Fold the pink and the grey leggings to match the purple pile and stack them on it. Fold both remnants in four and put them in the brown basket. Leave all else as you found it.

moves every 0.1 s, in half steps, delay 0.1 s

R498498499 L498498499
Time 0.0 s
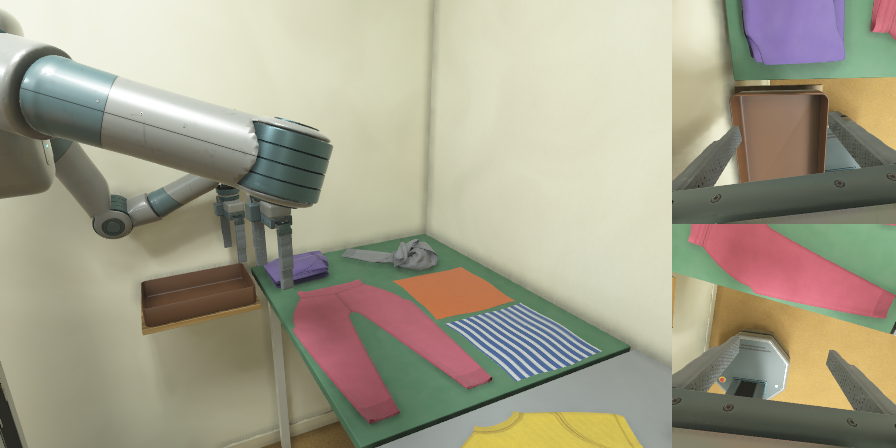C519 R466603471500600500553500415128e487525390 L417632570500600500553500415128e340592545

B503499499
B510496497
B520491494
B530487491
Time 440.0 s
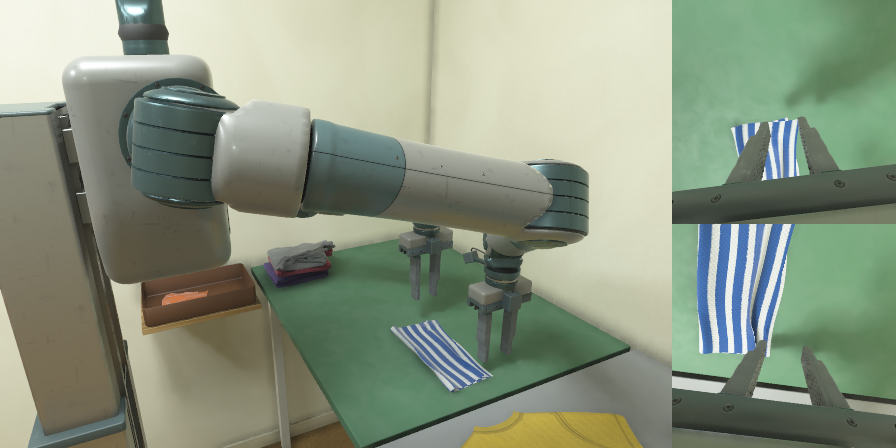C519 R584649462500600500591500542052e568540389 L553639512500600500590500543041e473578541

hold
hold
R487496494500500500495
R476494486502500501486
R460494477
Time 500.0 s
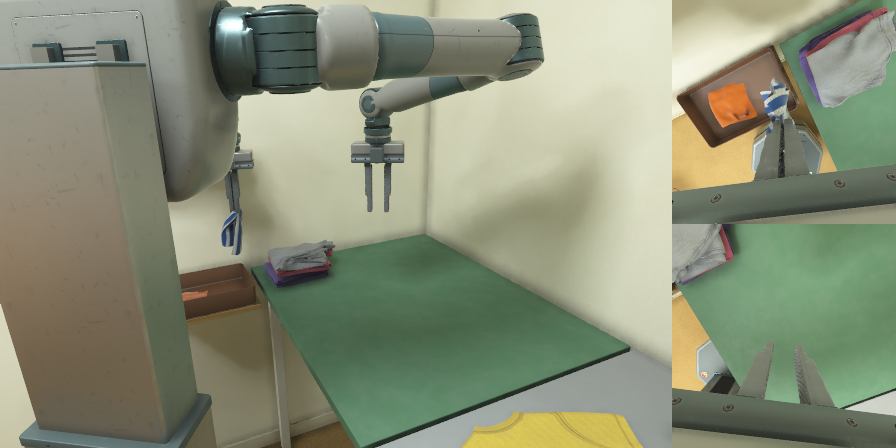C519 R523586531500600500599500488030e581492474 L421595561500600500599500514003e343541531

hold
hold
hold
hold
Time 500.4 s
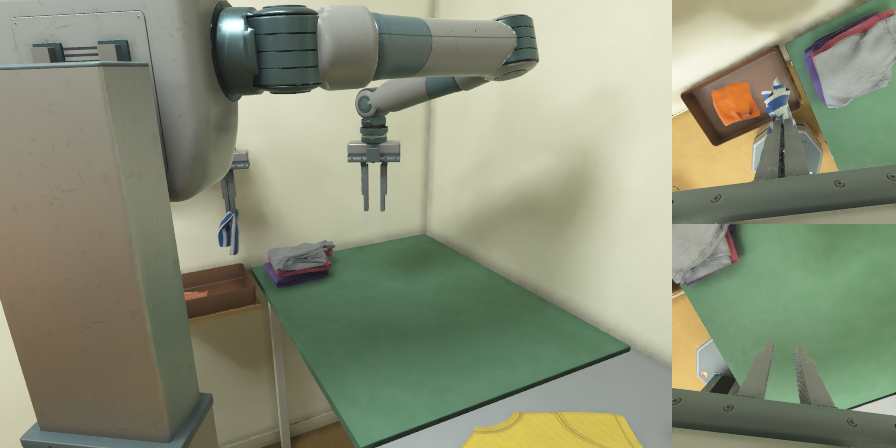C519 R523586532500600500599500488030e580492475 L421595561500600500599500514003e342541530

hold
hold
hold
hold
hold
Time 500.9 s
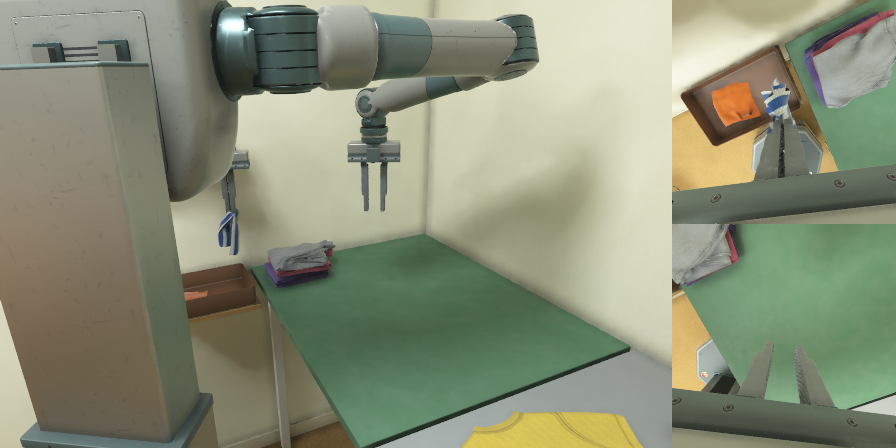C519 R523586532500600500599500488030e580492475 L420595561500600500599500514003e342541530

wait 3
L487506498499496502500
L477514498499492504500
L458528500497486508500
L448538500496482509500
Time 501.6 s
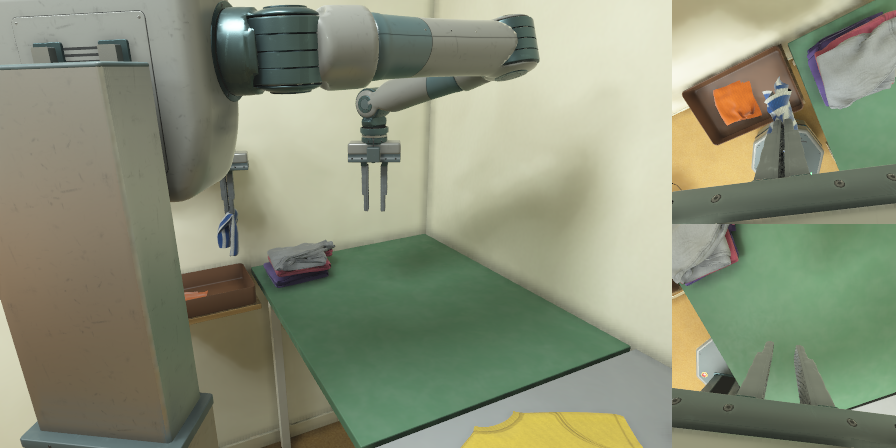C519 R523586532500600500599500488030e580492475 L418597561498600499598502517003e341542529

L441546500495480511500
L438550498496478512500
L440554495496480512500
L441556493498482513500
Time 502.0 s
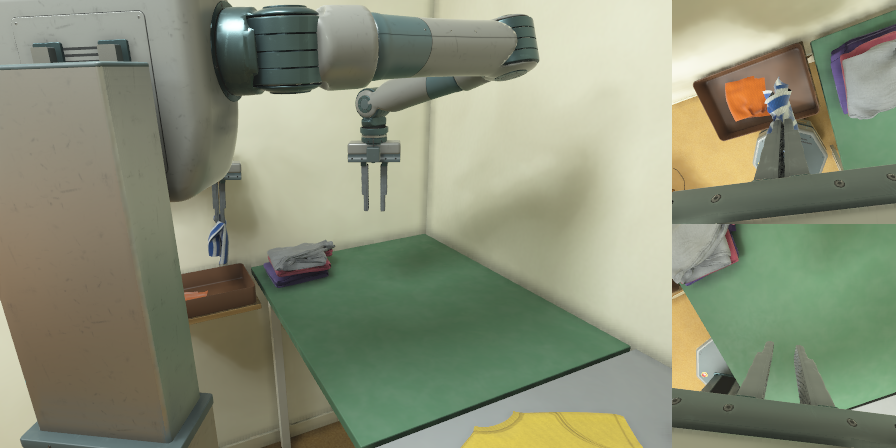C519 R523586532500600500599500488030e580492475 L409605561492600496596509528003e338544527

L441558490498482513500
L441560490498484513500
L446560489498484513500
L454564489496486512500
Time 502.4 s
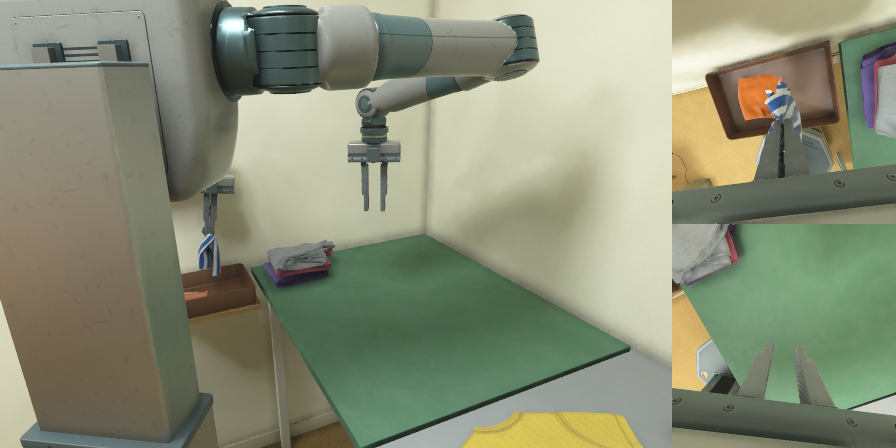C519 R523586532500600500599500488030e580492475 L400614560485599494592516536003e335548524

L465562490498488510500
L477560491499492509500
L486552492498496506500
L492540494499498504500e513510499
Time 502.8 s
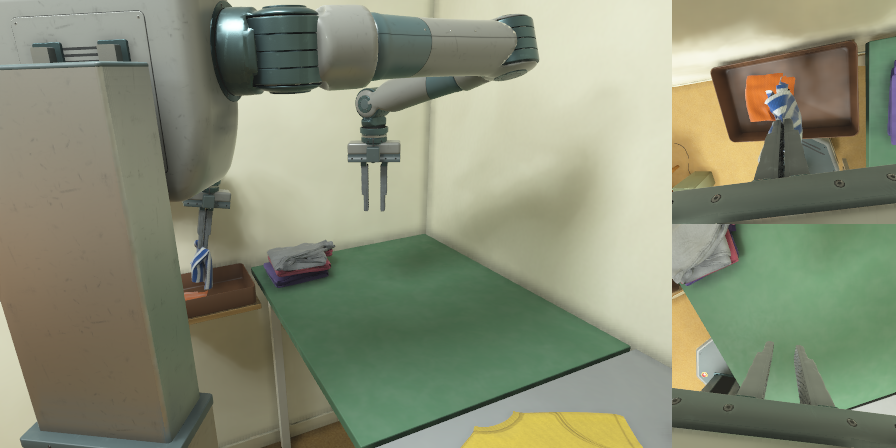C519 R523586532500600500599500488030e580492475 L396624559481598491589521540003e336551521

L495524497
hold
hold
hold
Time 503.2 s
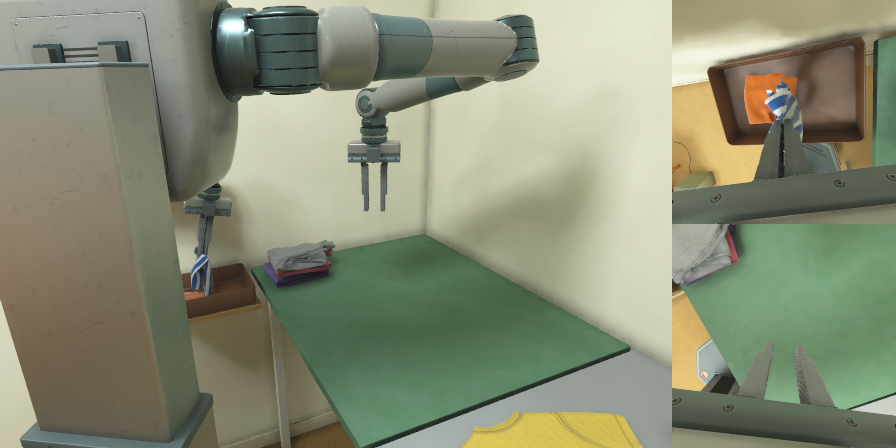C519 R523586532500600500599500488030e581492475 L396627558480597491589522541003e336552521

hold
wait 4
L495508497499500502500
L493518495498500503500
L495530497497500505500
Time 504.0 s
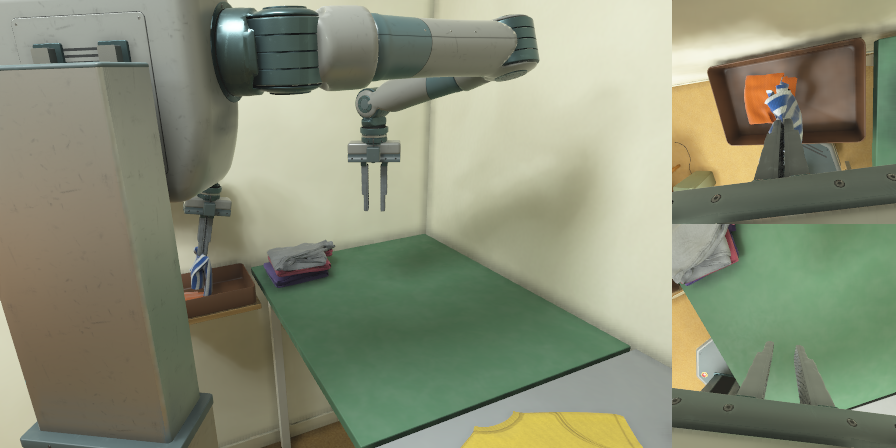C519 R523586532500600500599500488030e581492475 L395628558479597491589523540003e337552521

L500536500497498508500
L514538505497500508500
L528538510496500509500
L536536515497500508500
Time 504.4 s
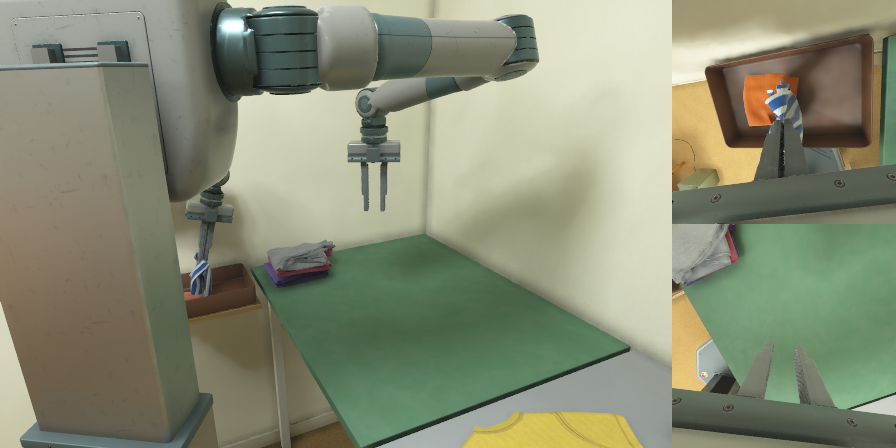C519 R523586532500600500599500488030e580492475 L396633559476596488588527540003e342554522

L542536517498500506500
L539536518
L537536516503500500500
L534536514502500497500
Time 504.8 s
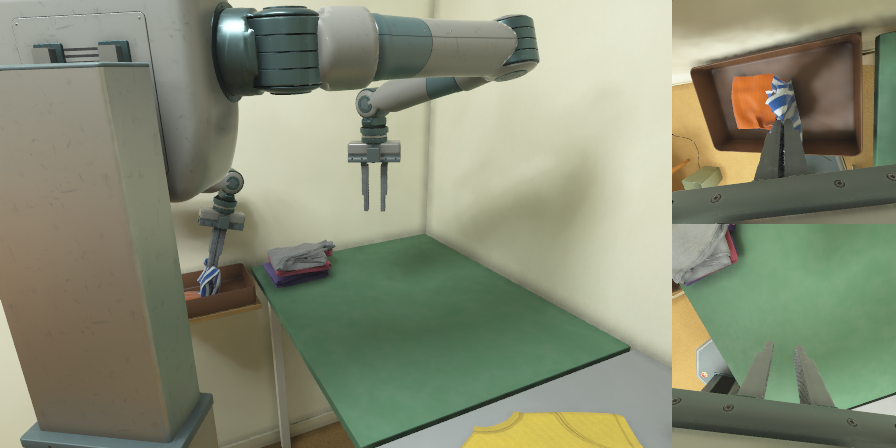C519 R523586532500600500599500488030e580492475 L402639562473595487587530540003e353556523

L534538514503500495500
L532538513503500492500
L532538513505500489500
L531536512506500487500
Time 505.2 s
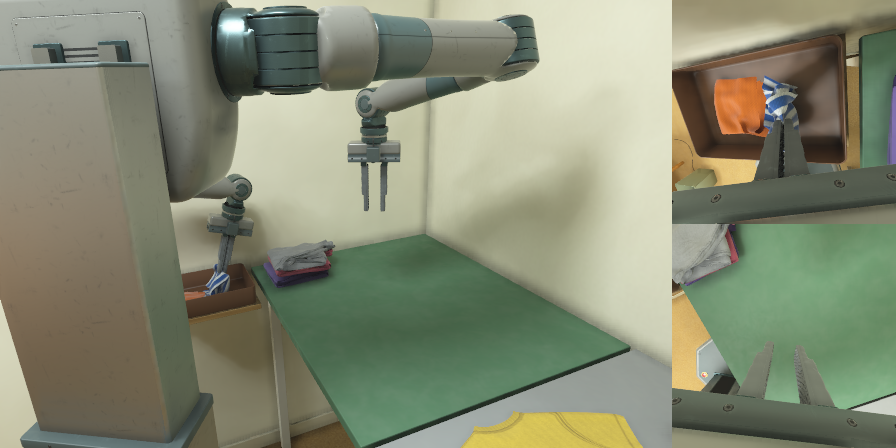C519 R523586532500600500599500488030e580492475 L408646564475596488588528540003e360558522

L528534512508500489500
L522528511507500490500
L517522507
hold
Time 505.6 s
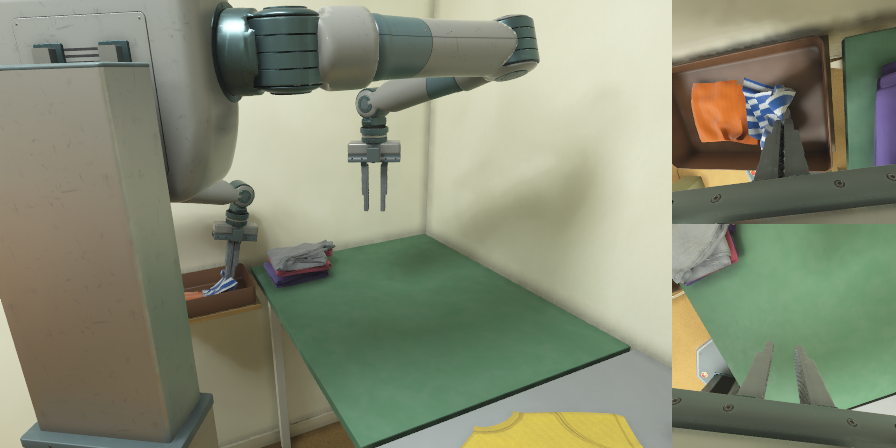C519 R523586532500600500599500488030e580492475 L412651566481598491589521540003e362560521

L504506501
L500500500501500498500
hold
hold
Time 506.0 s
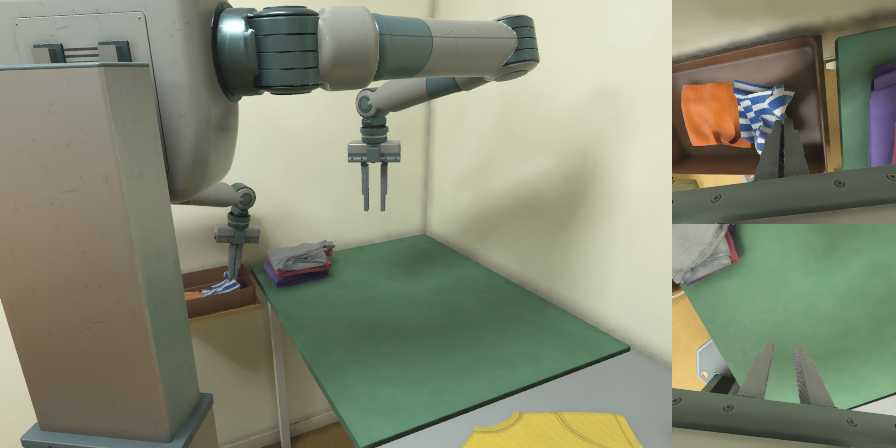C519 R523586532500600500599500488030e580492475 L414652567482598492589520540003e362560521

hold
L503504500501498496500
L506510502503498492500
L508516503504498491500
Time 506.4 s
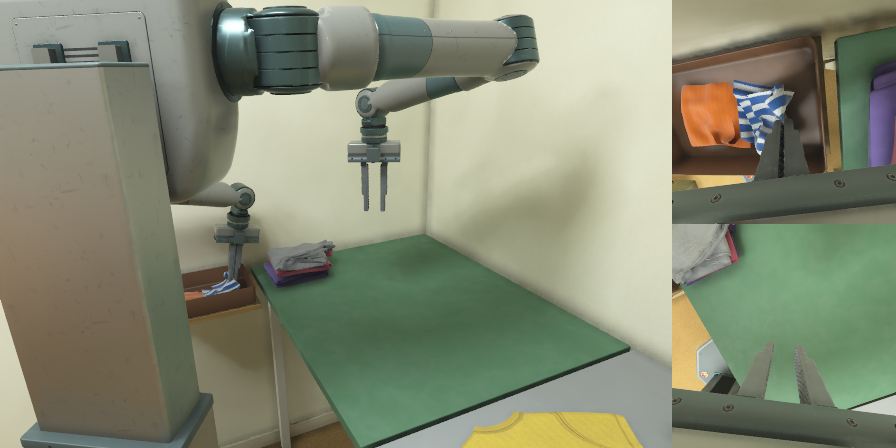C519 R523586532500600500599500488030e580492475 L414653567483598492589519541003e362560521

L507518505505498489500
L508518506505500489500
L508518506505500489500
Le503500500
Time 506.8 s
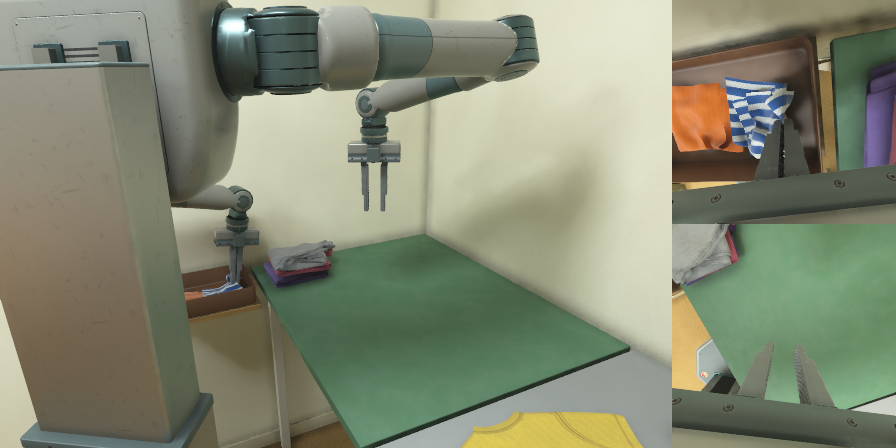C519 R523586532500600500599500488030e580492475 L415656568489599494590513542003e361562519

hold
L500502500
hold
hold
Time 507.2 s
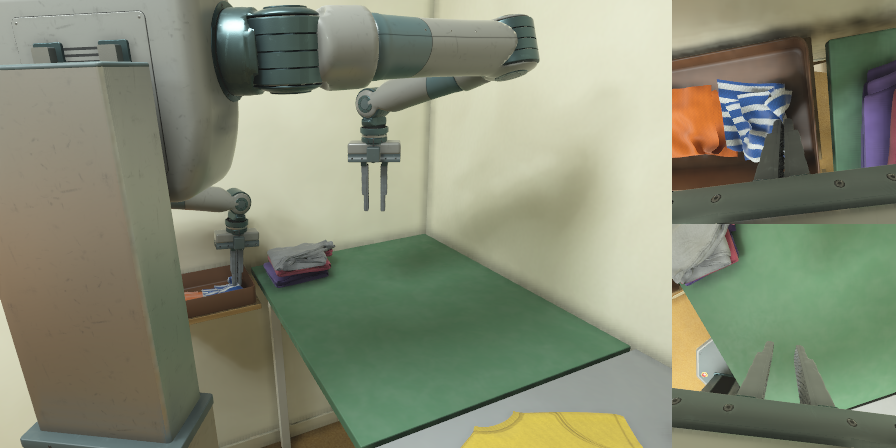C519 R523586532500600500599500488030e580492475 L416657568491599495590510542003e361562519

hold
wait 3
L503496500500498500511
L509494501502498501516
L510494502
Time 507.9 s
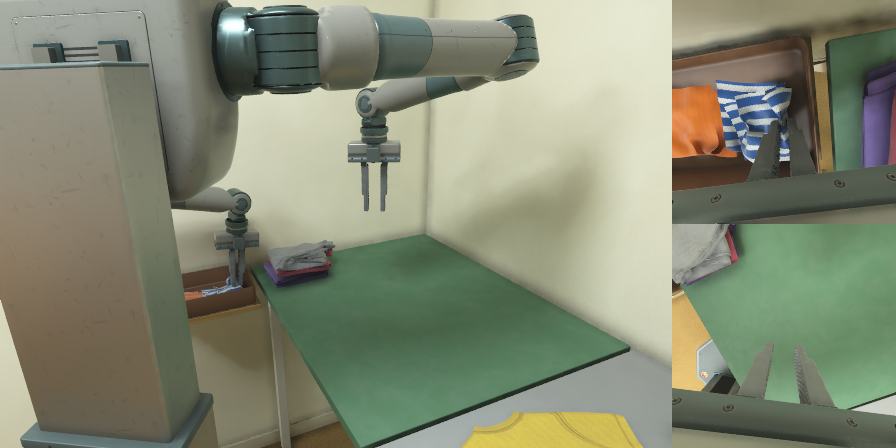C519 R523586532500600500599500488030e580492475 L417657569491599495590510542019e361561519

L509492501
L503490500
L500486500
L498478499
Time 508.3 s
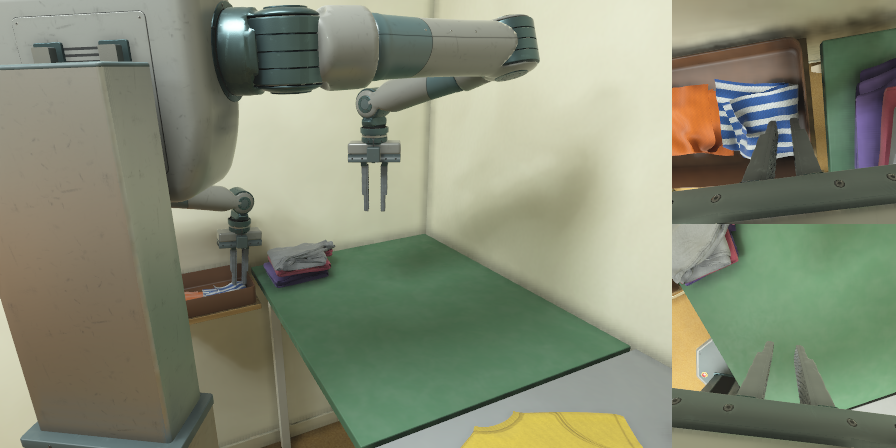C519 R523586532500600500599500488030e580492475 L418656569490599496590510542019e362561520

L498470499500500500505
L500458500
L500450500500500500504
L497436498500500497500
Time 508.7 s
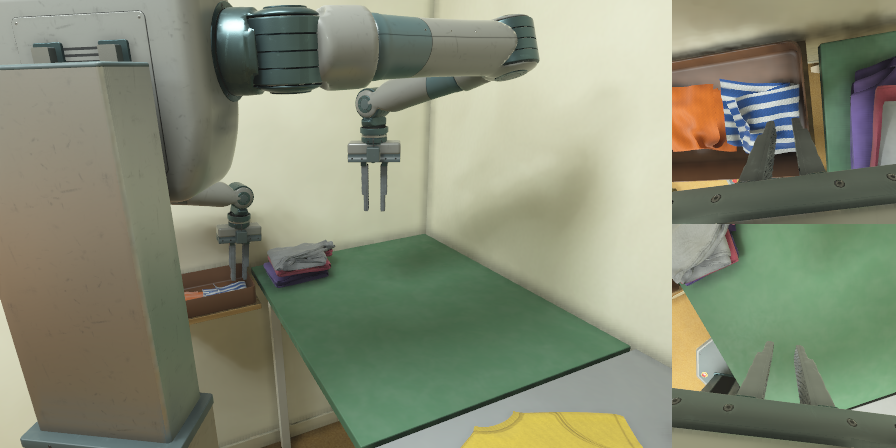C519 R523586532500600500599500488030e580492475 L418651569490599496590511542028e360560521

L493424495501500496500
L487410491502500494500e448472515
L485402487502500494500
L481408485502500494500
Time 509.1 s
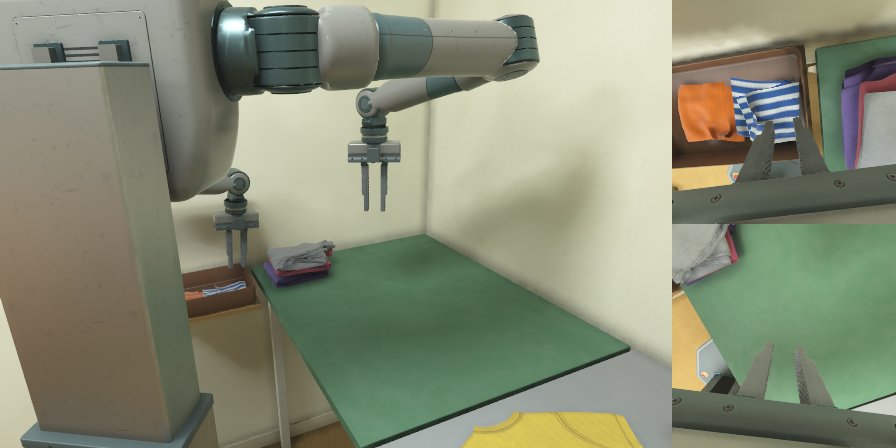C519 R523586532500600500599500488030e580492475 L417638569493600497590508542028e352556522

L481420485502500494503
L485442487
L489458492
hold
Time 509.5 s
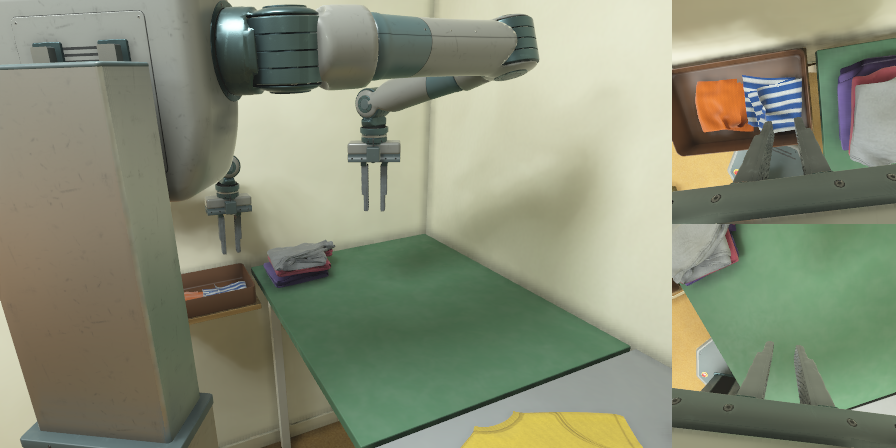C519 R523586532500600500599500488030e580492475 L415628567495600498590505543031e346553523

hold
hold
hold
L497500498500508500500
L497502498500516500500
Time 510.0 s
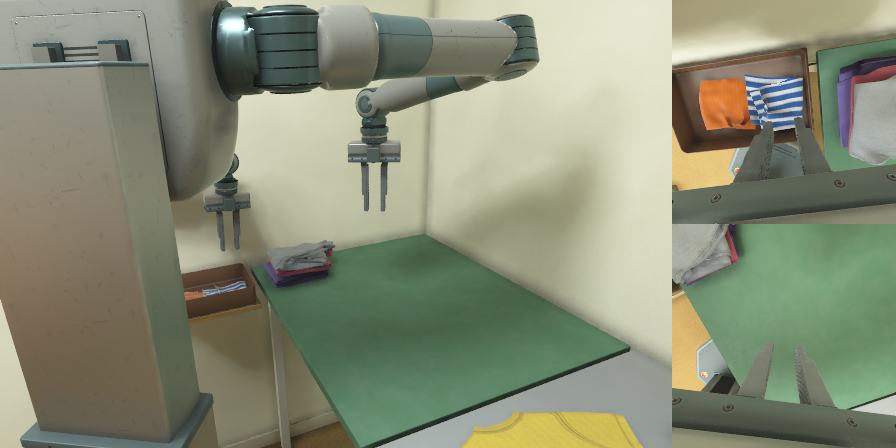C519 R523586532500600500599500488030e580492475 L415626567495600498590505542031e345553523

L497506498498528499500
L497510498500538497503
L497514498500544497500
L495516497500546497500
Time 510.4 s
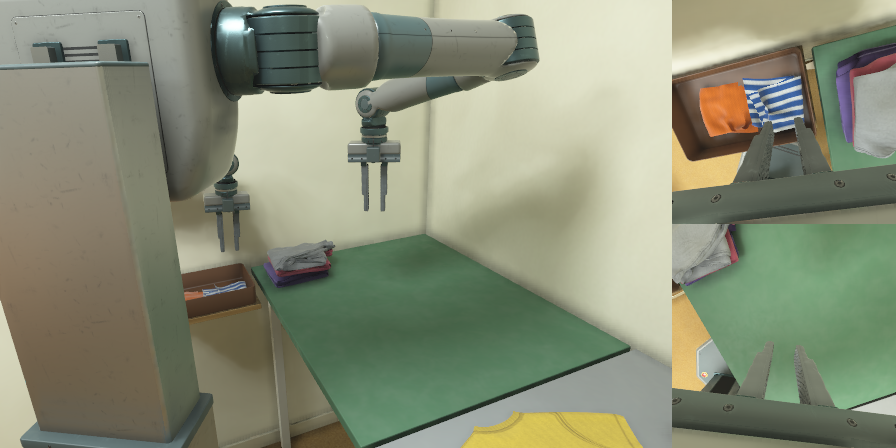C519 R523586532500600500599500488030e580492475 L414628567496600498596505528034e344552523

L496518495500548497500
L496518495500548497500
L496518495500548497500
L495520497500548497503e498492506
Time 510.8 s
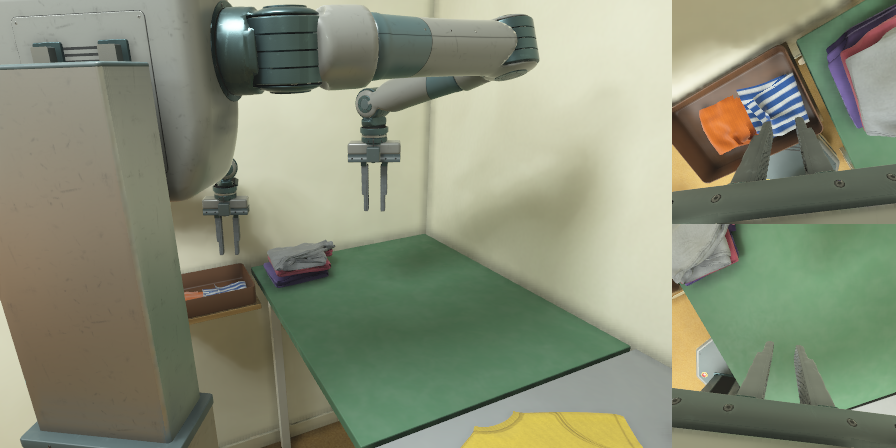C519 R523586532500600500599500488030e580492475 L414631566497600499600503503034e343552524

L493522495500548497500e498492506
L493522495500548497500
L495522494498548499500
L495522494500548497503
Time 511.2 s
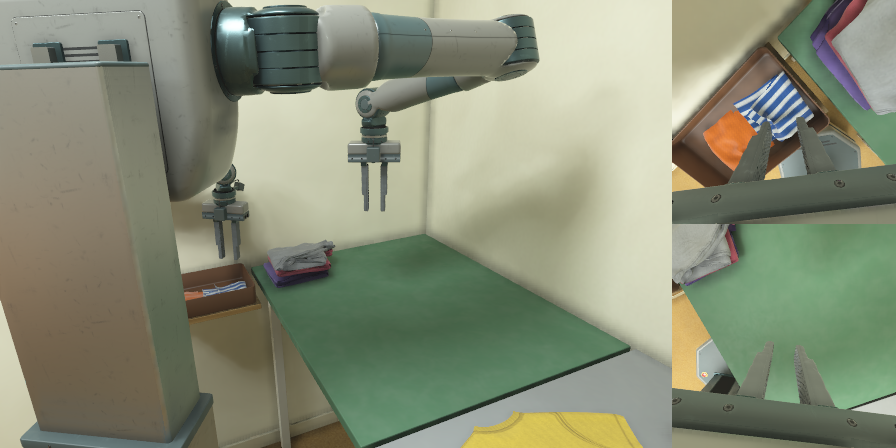C519 R523586532500600500599500488030e580492475 L414634566498600499597502477037e342551524

L495524494500546497500
L493524495500546497500
L493526495500548500500
L495526497501548498500
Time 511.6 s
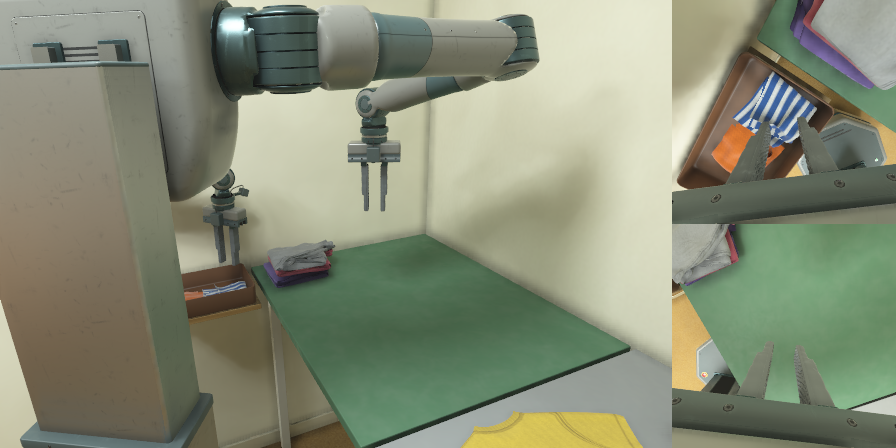C519 R523586532500600500599500488030e580492475 L413638565498600499588501453040e342551524

L496528495501548498500
L495530494501548498503
L493532493501548498500
L493532493500548497500
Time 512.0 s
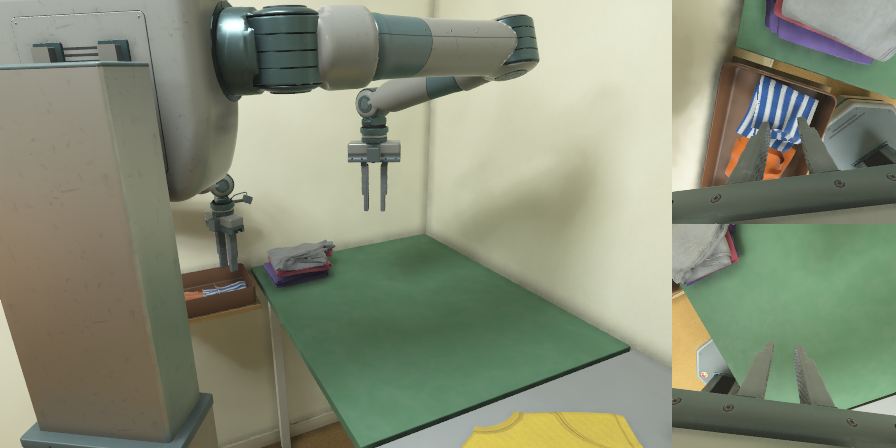C519 R523586532500600500599500488030e580492475 L412643565499600500573501432043e342551524

L492534494498548499500
L490534493498546499500e506500502
L489536492501542498500e506502502
L486538492501536498500
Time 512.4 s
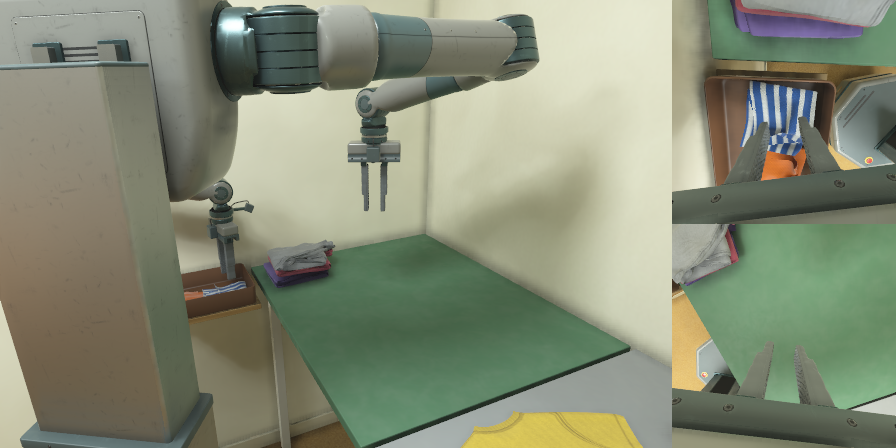C519 R523586532500600500599500488030e580492475 L411649564499600499553500415043e343552523

L480542491
L474546489
L470544487
L472538485500502500500
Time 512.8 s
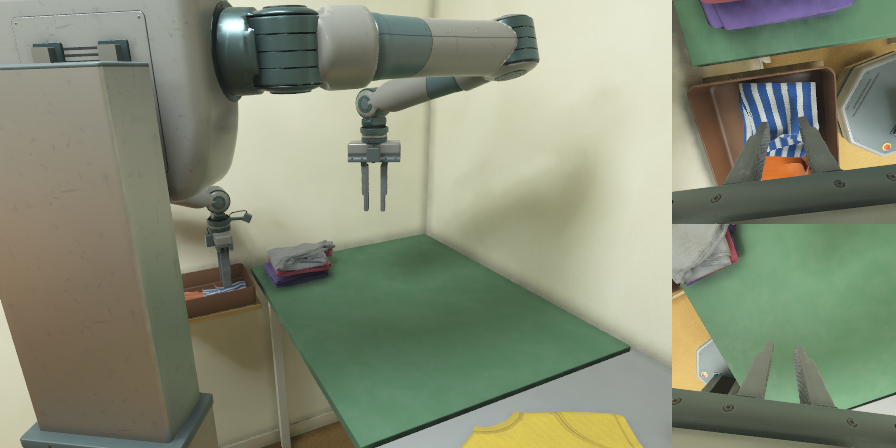C519 R523586532500600500599500488030e580492475 L409655563500600500542500409043e342554522

L475530487
L480522491
L486512492
hold
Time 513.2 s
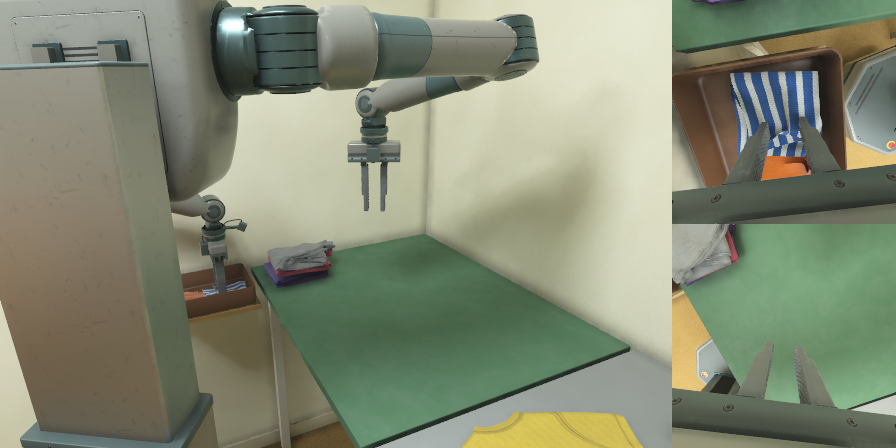C519 R523586532500600500599500488030e580492475 L405660561500600500541500409043e340556520

L495500497
hold
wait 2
L497502498
L493510495501500498500
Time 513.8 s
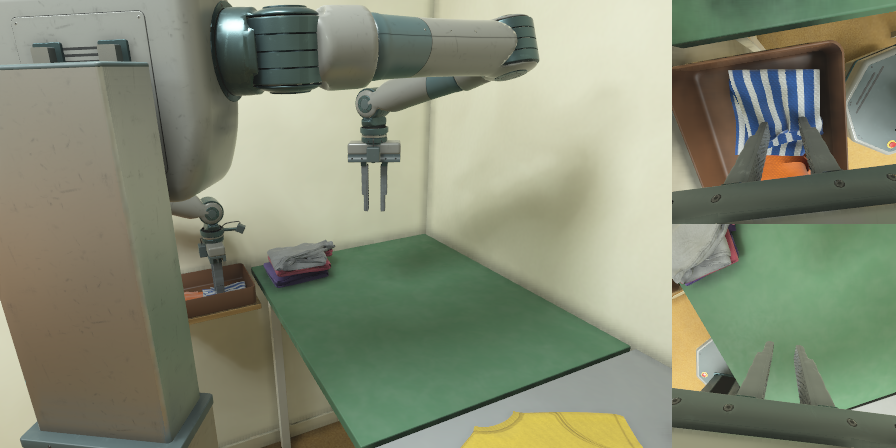C519 R523586532500600500599500488030e580492475 L404661561500600500541500409043e340556520

L492516494
L492514494
L494510498
L496506499
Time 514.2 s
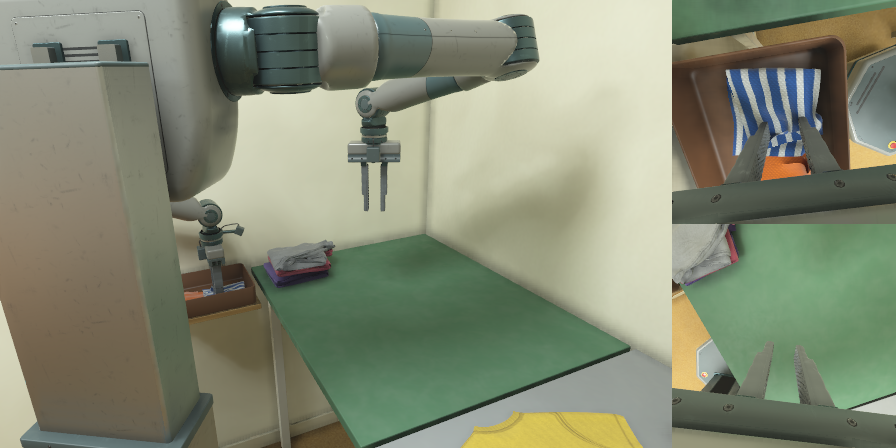C519 R523586532500600500599500488030e580492475 L404663560500600500541500409043e339557519

L498506499
hold
L500504497
L498504499
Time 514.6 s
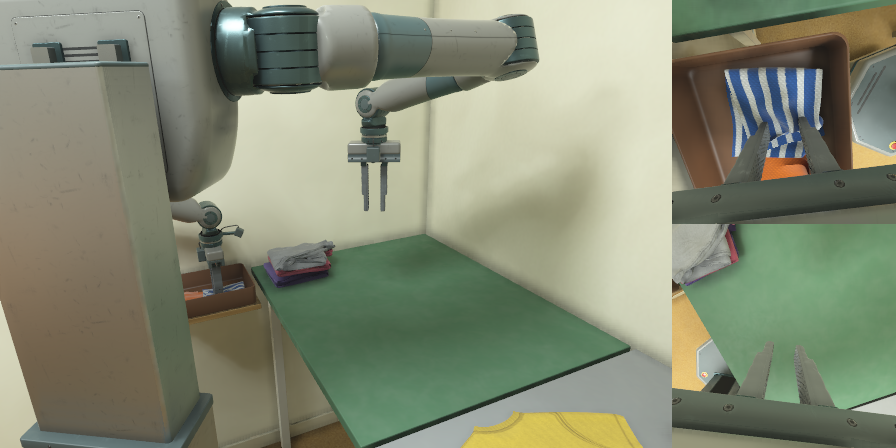C519 R523586532500600500599500488030e580492475 L403664560500600500541500409043e340557518

L498506499
hold
hold
hold
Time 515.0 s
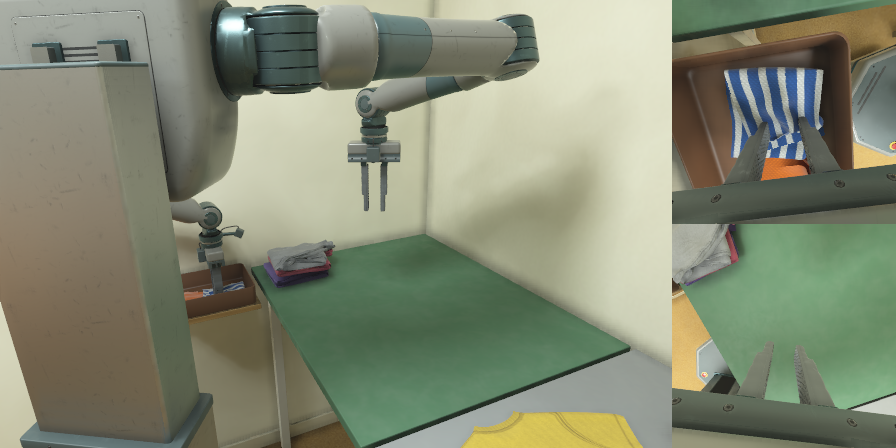C519 R523586532500600500599500488030e580492475 L403664560500600500541500409043e340557518

L498504496502498501500
L497504498502498501505
L498504499
L496502502500500500507
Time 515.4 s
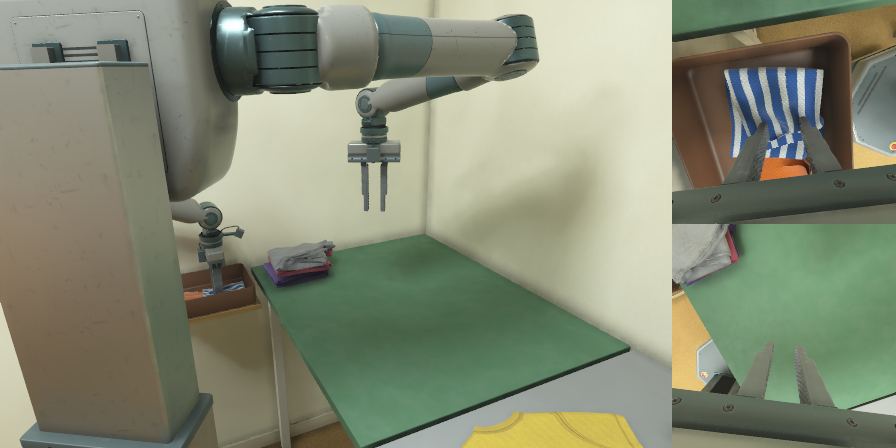C519 R523586532500600500599500488030e580492475 L403664560500600500542500409048e340557518

L496502502
L495502504501500498505
L495504504
L495504504503500500504
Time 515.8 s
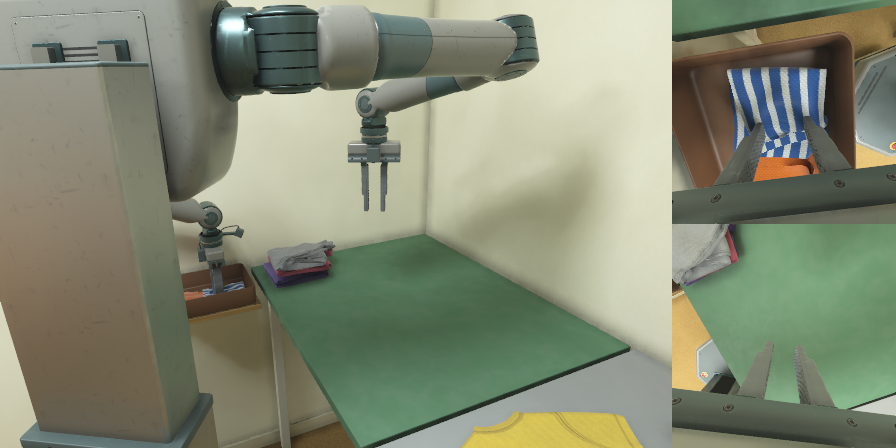C519 R523586532500600500599500488030e580492475 L403664561500600500542500409057e340557519

L494504505
hold
L495504504500500500500
hold
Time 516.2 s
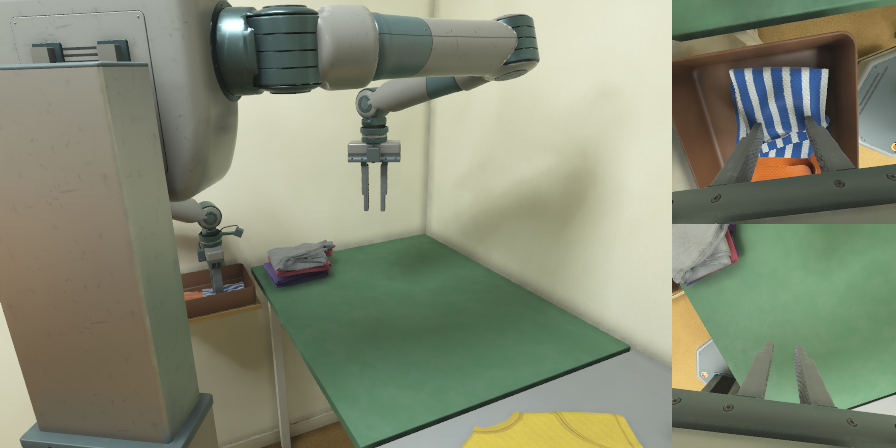C519 R523586532500600500599500488030e580492475 L403664562500600500542500409061e340557519

hold
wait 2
L497502500502500501505
L496502502
L495504504502500501509
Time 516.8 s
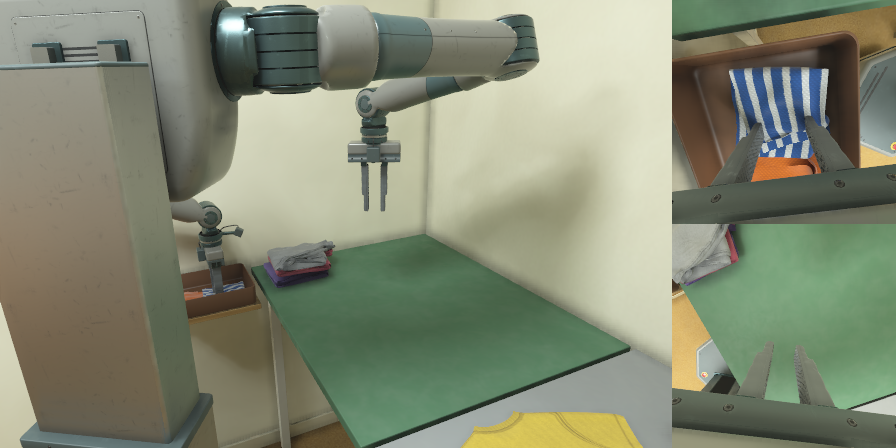C519 R523586532500600500599500488030e580492475 L403664562500600500542500409061e341557519

L494504505
L494502505500500500513
L494502505
hold
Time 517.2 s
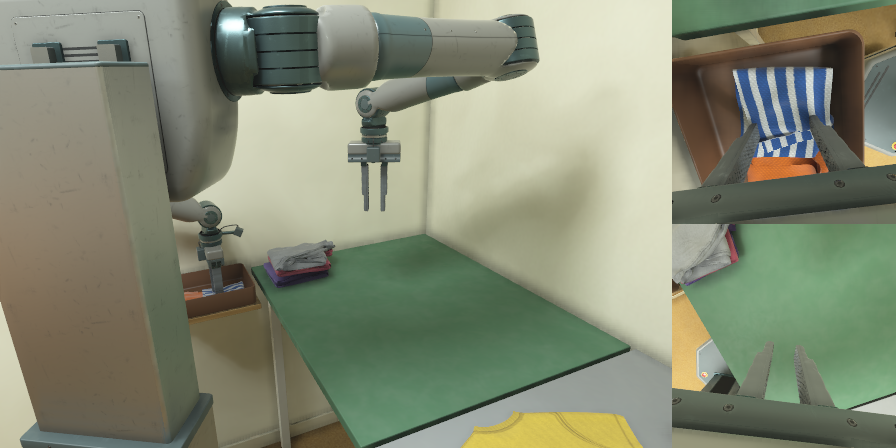C519 R523586532500600500599500488030e580492475 L402664563500600499542499409074e341557519

L496504502503500500500
hold
hold
hold
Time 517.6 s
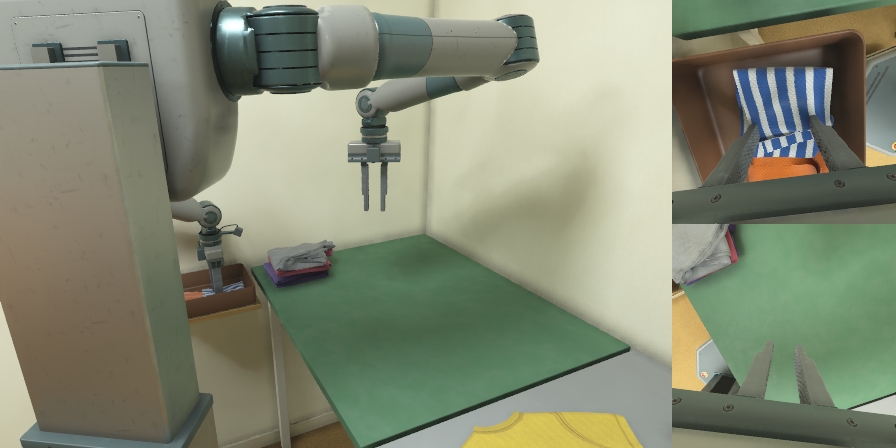C519 R523586532500600500599500488030e580492475 L402664563501600500542500409074e341557519

hold
L497498500502500501500
L496492499
L491490496
L486488492
L480486491
